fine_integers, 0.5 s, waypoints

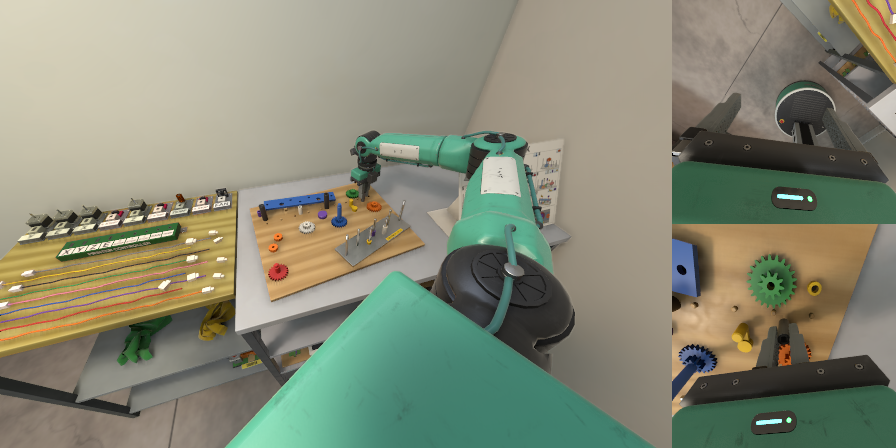R 539 -657 47, 0 0 -100, -12 -99 0, 14. L 534 299 267, 0 0 -100, 0 -100 0, 110. Base. Head -46 44. Camera 112 -60 584, 50 -51 -70, -72 -70 0
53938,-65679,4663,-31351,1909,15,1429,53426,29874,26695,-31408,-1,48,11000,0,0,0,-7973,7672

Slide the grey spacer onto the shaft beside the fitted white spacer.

48233,-63587,10184,-31358,1905,-6,0,53392,29870,26712,-31416,-1,32,11000,1,1,-3,-7967,7671
